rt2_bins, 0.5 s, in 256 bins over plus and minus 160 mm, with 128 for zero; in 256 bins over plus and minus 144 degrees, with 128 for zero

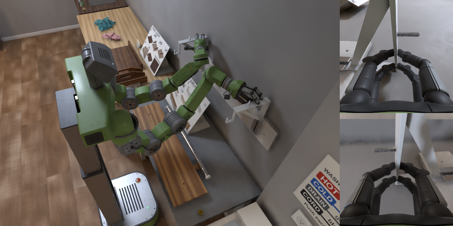R 699 -294 1380, 48 -87 -12, -6 11 -99, 0, tips 18 -6 145, 18 7 146, -18 8 146, -18 -6 145. L 699 291 1387, 43 90 -8, 4 7 100, 0, tips 19 7 145, 18 -7 145, -18 -7 145, -18 8 146. Base. Camera 18 -852 2144, 27 62 -74, 92 -39 0

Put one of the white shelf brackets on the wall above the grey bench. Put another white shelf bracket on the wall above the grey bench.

0 127 128 126 128 128 128 255 128 128 128 128 128 128 128 128 128 128 128 128 128 128 119 128 128 128 255 128 128 128 128 128 128 128 128 128 128 128 128 128 128 128
